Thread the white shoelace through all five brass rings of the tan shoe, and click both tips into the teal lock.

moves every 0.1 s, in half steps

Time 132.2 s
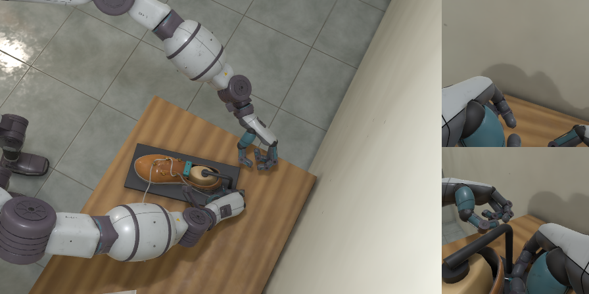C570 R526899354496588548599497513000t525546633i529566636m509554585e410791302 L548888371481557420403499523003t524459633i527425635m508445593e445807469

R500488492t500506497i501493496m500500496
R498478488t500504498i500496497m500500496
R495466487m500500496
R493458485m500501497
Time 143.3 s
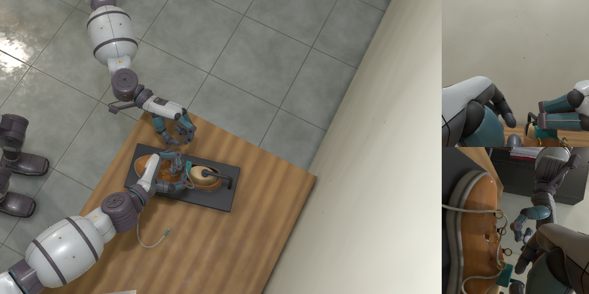C570 R496869364590539518482495598005t524540634i526577635m509554592e366821261 L493874384542557430419559499003t524459633i527425635m508445593e410849529

R470490492505504503500
R464490483514512507500
R466486474521520512500
R467492468528526517500
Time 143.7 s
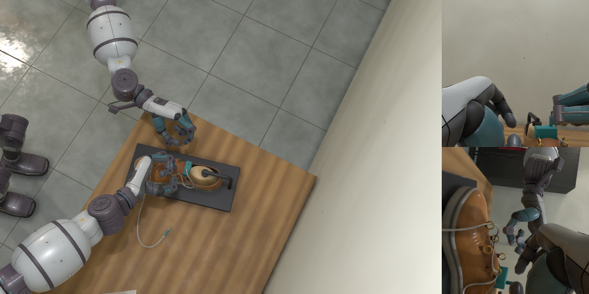C570 R489867360589543514493484598005t524540634i526577635m509554592e360818256 L493874384542557430419559499003t524459633i527425635m508445593e410849529

R473492467534530520500t500499500i500501500
R479502465537534521500
R487506468539536521500
R493510467539536521500e482496491
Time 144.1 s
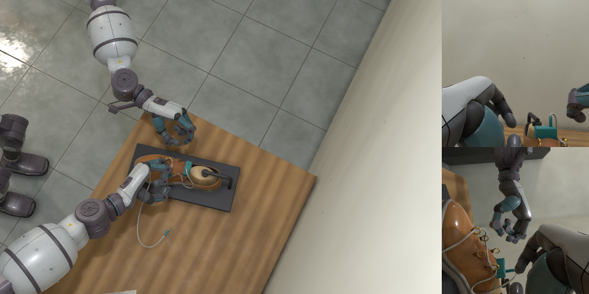C570 R485868353584554505519460590006t524539634i526578635m509554592e354816253 L493874384542557430419559499003t524459633i527425635m508445593e410849529

R494514469539534523500e484500493
R497510466537536521500e487500494
R496516468537536523500e485508495
R496514468537536523500e487506496
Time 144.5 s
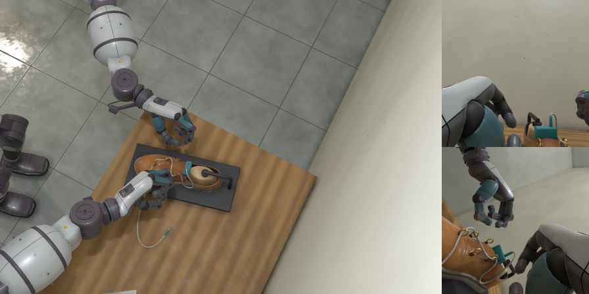C570 R484871346575566502547445569006t524539634i526578635m509554592e351816251 L493874384542557430419559499003t524459633i527425635m508445593e410849529

R495514466539536523500e489504496
R497512466539536521500
R497514466537536521500
R497512466537536523500
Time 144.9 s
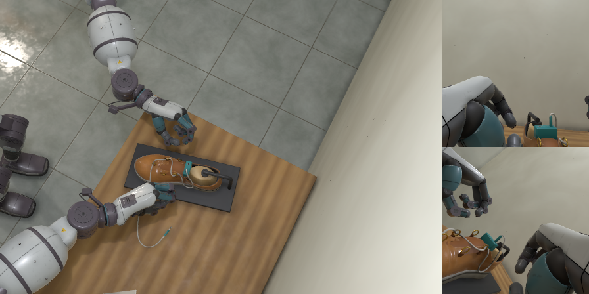C570 R483874339564577504570439538006t524539634i526578635m509554592e348817251 L493874384542557430419559499003t524459633i527425635m508445593e410850529

R497512466537536523500
R497514464537538523500
R497514464537538521500
R497514464537536523500e498494498
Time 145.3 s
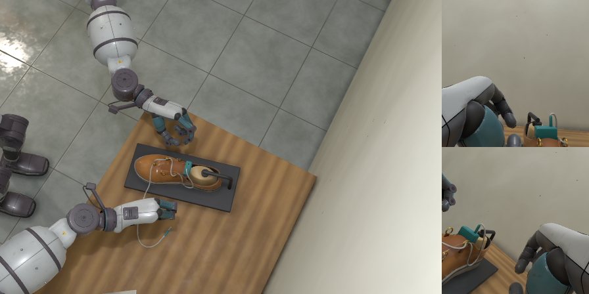C570 R482877332553584511585447503006t524539634i526578635m509554592e347817250 L493874384542557430419559499003t524459633i527425635m508445593e410850529

R497516464537536523500e498494498
R499512464537536523500e500492498
R495518464537536523500e498498498
R497514462537536523500e498496498
